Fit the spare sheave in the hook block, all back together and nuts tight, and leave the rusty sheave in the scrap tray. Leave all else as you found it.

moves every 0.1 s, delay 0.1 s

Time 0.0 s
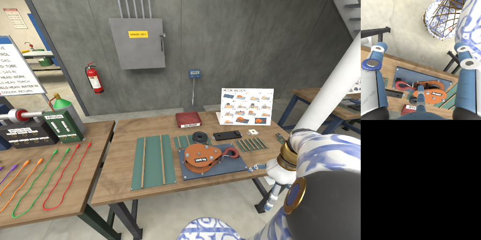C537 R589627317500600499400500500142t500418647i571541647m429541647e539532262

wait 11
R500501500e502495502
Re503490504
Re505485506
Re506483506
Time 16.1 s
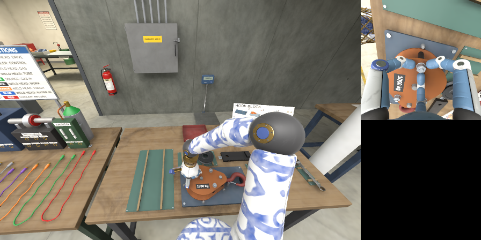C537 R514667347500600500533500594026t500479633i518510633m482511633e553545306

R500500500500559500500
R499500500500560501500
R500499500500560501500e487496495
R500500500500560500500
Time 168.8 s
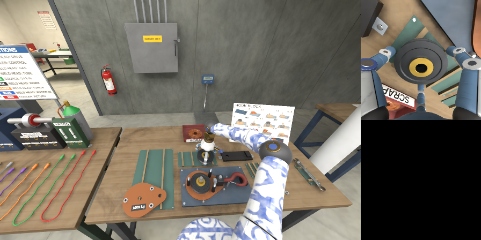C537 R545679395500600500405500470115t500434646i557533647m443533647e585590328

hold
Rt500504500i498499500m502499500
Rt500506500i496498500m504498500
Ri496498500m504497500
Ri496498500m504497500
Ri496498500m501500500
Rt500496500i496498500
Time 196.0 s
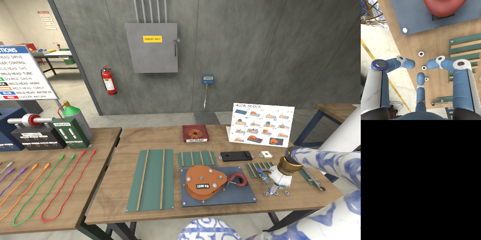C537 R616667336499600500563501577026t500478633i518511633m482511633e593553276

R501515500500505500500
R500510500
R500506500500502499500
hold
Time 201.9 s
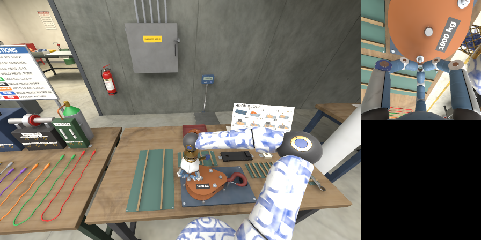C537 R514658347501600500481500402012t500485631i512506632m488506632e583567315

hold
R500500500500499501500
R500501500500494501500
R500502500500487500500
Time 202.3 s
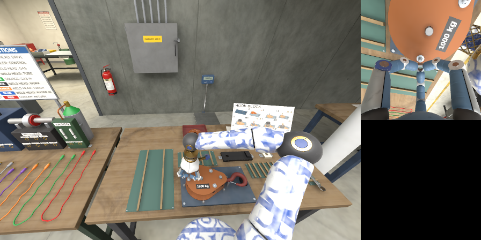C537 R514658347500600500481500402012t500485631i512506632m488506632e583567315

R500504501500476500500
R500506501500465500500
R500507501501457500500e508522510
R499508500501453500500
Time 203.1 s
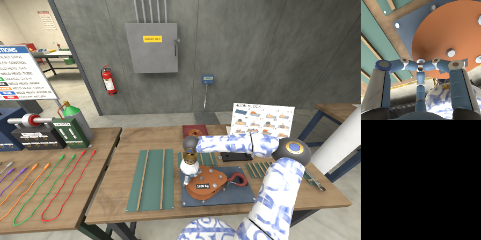C537 R513663347500600500570500429012t500485631i512506632m488506632e587580321

R500507500501495500500
R500507500
R500504501
hold
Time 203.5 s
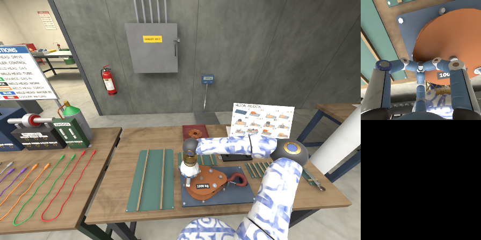C537 R513666347500600500579500438012t500486631i512507632m488507632e588582322

hold
R500502501499515500500e499501501
R500503501499530500500
R500503501500544500500
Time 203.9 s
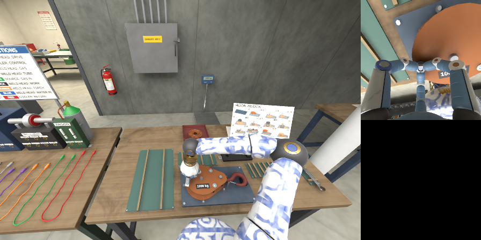C537 R513666347500600500569500428012t500486631i512507632m488507632e588582322

R499502501500554500500e492484496
R499502501500559500500
R500502501500561500500e490482495
R500502501500562500500t500504499i492494495m509495494
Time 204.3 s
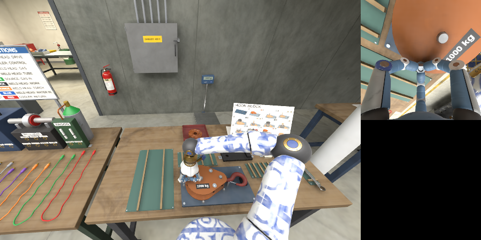C537 R513666347500600500498500400012t500486631i512507631m488507632e584575320

R500502501500561501500
R500502501500561501500e486481493
R500502501499561500500
R500502501499560500500
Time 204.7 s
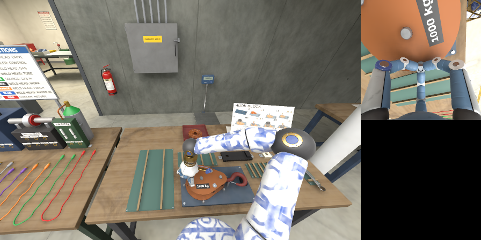C537 R513666347500600500421500439012t500485631i512506631m489507631e579566317

R500502501500561500500e482481492
R500502500500561501500i491497496m507494495
R500502500500560501500
R500502500500561500500e479483492
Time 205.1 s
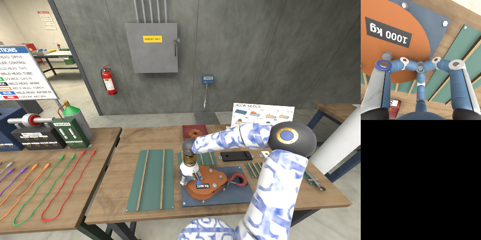C537 R513666347500600500403500523012t500485631i512506631m489507631e571557313

R500502500500561500500
R500502500500560501500
R499502500500560501500
R499502500500561501500e479490494
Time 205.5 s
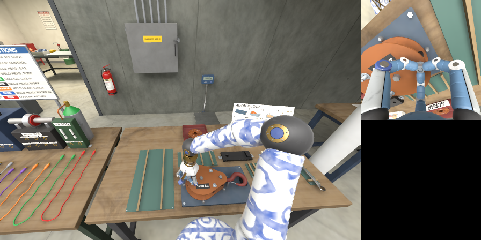C537 R513666348500600500456500590012t500485631i512506631m488506631e562550309

R499502500500562500500
R499502500500561500500
R499502500500560501500
R498502500500561501500e483494495
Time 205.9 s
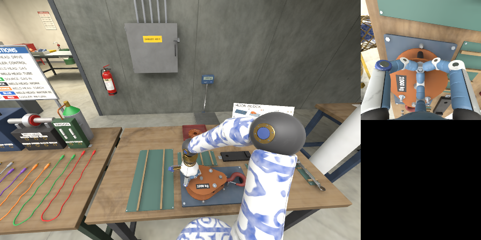C537 R514666348500600500543500590012t500485631i511506631m488506631e553545306

R498502500500561500500
R498502500500561500500
R498502500500557500500
R498502500500536500500
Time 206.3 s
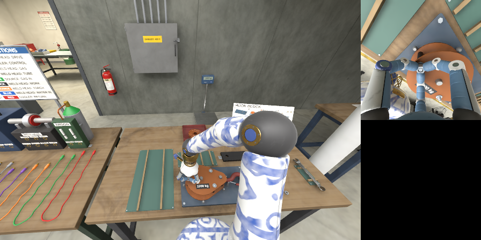C537 R514666348500600500597500524012t500486631i511507631m488507631e545543303

hold
R498502500500503500500
Rt500504497i493495496
R500500500500500500500
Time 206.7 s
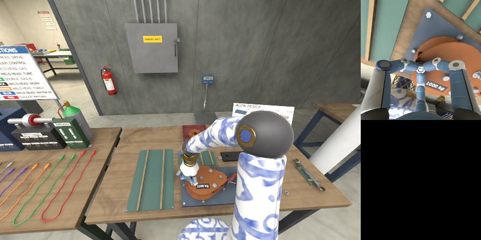C537 R514666347500600500600500503012t500486631i511507631m488507631e542542302

hold
hold
hold
R500500500
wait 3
Rm508496496
R498501500500498500500t500502499i497498498m504498498
R497502501500495500500t500499500i499500500m500499500
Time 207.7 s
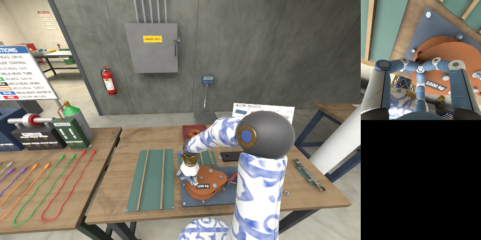C537 R514666347500600500600500503012t500485631i512506632m488506632e543542302

R497503501500488500500i501500500m499500500
R498502500500478500500t500498500i502500500m499500500
R499501500500462500500t500497500i502500500m499501499
R500500500500448500500t500496500i503501499m498501499
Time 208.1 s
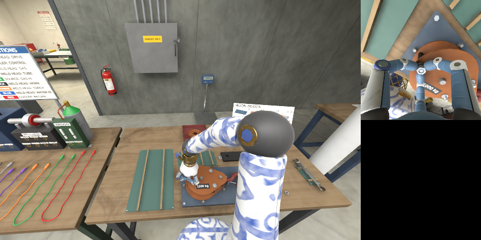C537 R513667347500600500596500529017t500484631i514508632m485507632e543542303

R500500500500442500500t500498500m499502499e518506507
R500500500500440500500
R501500501500440500500
R500500500500440500500i501501500m499501500e521509508
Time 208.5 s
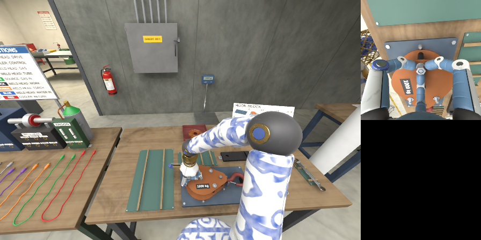C537 R513667347500600500540500592021t500481631i516509631m484509631e550545305

R500500500500441500500t500499501i501501501m499501501
R501500500500441500500
R500500500500440500500e523513509
R500500500500440500500
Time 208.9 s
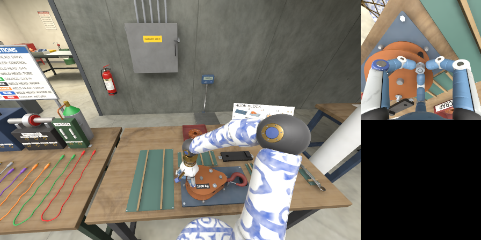C537 R513666347500600500454500589023t500480632i517510632m483510632e559548308

R501499500500440500500
R500499500500440500500i501500500e523517510
R500500500500441500500
R501501500500440500500
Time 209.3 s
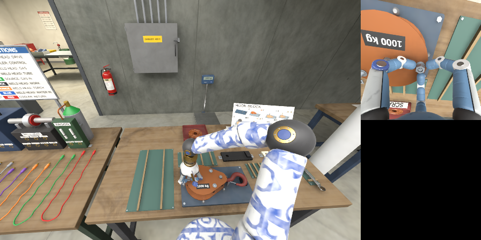C537 R513666347500600500402500519024t500480632i517510632m483510632e569555312

R500500500501440500500e520521509
R500500500501440500500
R500500500500440499500
R500500499500440499500e515521509
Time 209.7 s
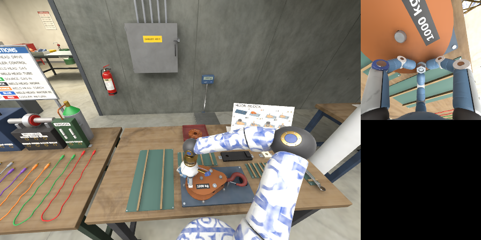C537 R513666347500600500423500436024t500480632i518510632m483510632e577564316

R500500500500440500500
R501500500500440500500
R500500500501440500500e512521506
R500500499501440500500
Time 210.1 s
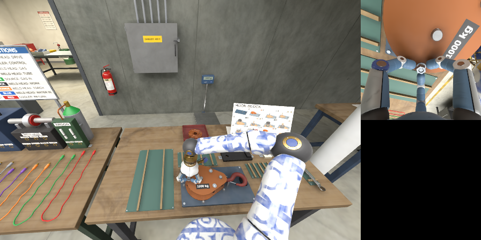C537 R513666347500600500503500400024t500480632i518510632m483510632e583573320

R501500500500440500500
R500499500500444499500e507518506
R500500500500465500500
hold
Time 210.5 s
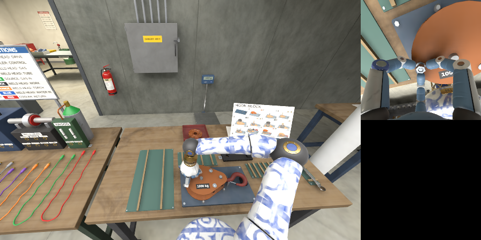C537 R513666347500600500576500434024t500480632i518510632m483510632e587581322

R500500500
hold
Rt500503500i498499500m502499500
R500500500500502500500t500505500i496498500m504498500
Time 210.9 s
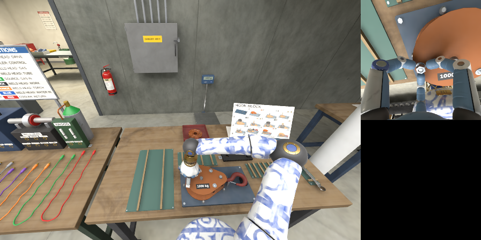C537 R513666347500600500578500438024t500480632i518510632m483510632e588582322

R500500500500505500500m504498500
R500499500500514500500t500504500i496498500m504498500
R500499500500525500500t500499500i496498500m500499500
R500500500500541500500i496498500m499500500e495487497
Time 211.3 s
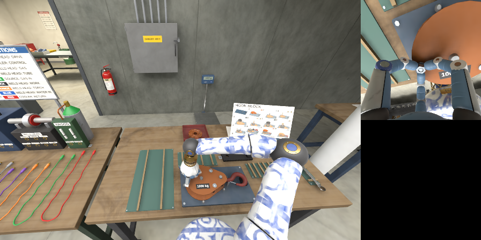C537 R513666347500600500568500427015t500485633i514508632m486509633e587581322

R500500499500553500500t500501499i499499499m502498498
R500500499500558500500t500504498i496498496m506496496e491481494
R499500500500559500500t500507497i492497494m510494494
R499500500500559500500t500507496i491496494e488481494
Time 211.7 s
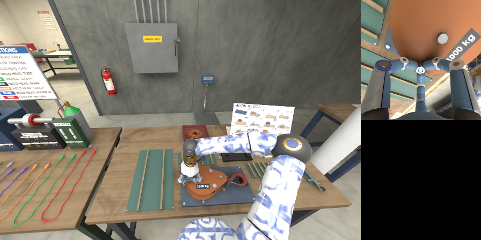C537 R514667347500600500497500400014t500485632i513506632m487508632e584574320

R499499500500560500500t500506497
R500499500500560500500
R500499500500560500500i492497495e485480492
R499499500500559501500
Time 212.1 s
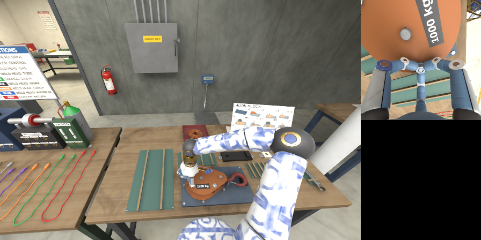C537 R514667347501600500420501440012t500486632i512506632m488507632e578565317

R499500500500560501500
R499500500499559500500e481482492
R499499500499560500500
R500499500500560500500e480483491
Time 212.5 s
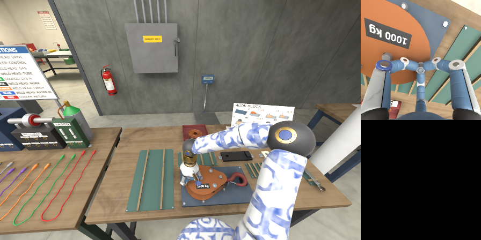C537 R513666347500600500403500524012t500485632i512506632m488507632e570557313

R499500500500560500500
R499500500500559501500
R499499500500559500500e479487491
R499500500500559500500
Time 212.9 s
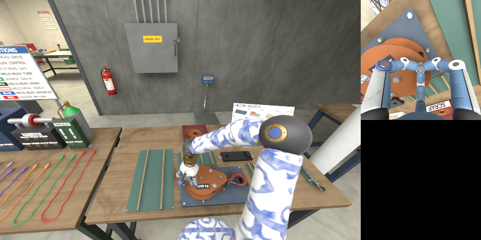C537 R513667347500600500457500590012t500485632i512506631m487507632e561550309

R500500500500560500500
R499500500500559500500
R499500500500559500500e483493493
R499500500500559501500t500505496i494496496m509496494
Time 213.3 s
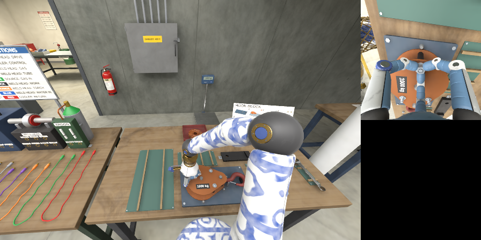C537 R513667347500600500544500590012t500486632i512507631m487507632e551545306

R499500500500560501500
R499500499500559500500
R499500500500555500500e486496496
R499499500500535500500
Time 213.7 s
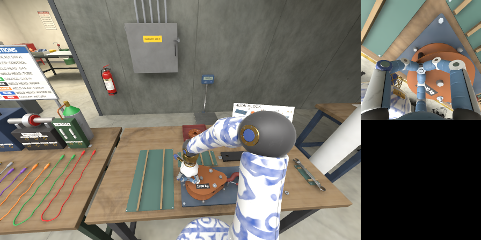C537 R513667347500600500597500523012t500486631i512507632m488509632e544543303

hold
hold
hold
R500500500500500500500
hold
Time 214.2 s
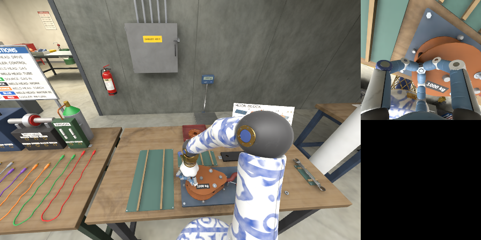C537 R513667347500600500600500502012t500486631i513507632m488509632e542542302

hold
hold
R500500500500500500500
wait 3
R499499500500497500500t500503498i494498497m506496496
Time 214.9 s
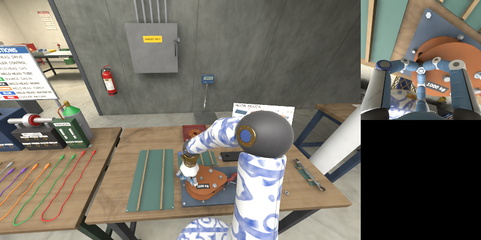C537 R514667347500600501600500501012t500486631i513506632m488508632e543542302

R499499500499494500500t500501499i498499499m502499499
R499500500499487500500t500499500i501500500m499500500
R499500500500478499500t500498500i501500500m499501500
R499500499501462499500t500498500i502500500m499501500
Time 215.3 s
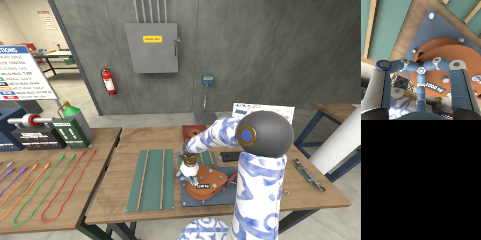C537 R513667347500600500599500512014t500486631i513507632m487509632e543542303

R500500499500447500500t500497500i502501499m499501499
R501500500500441500500t500497500i503501499m498502499e519506507
R501500501500440500500
R500500500500440500500
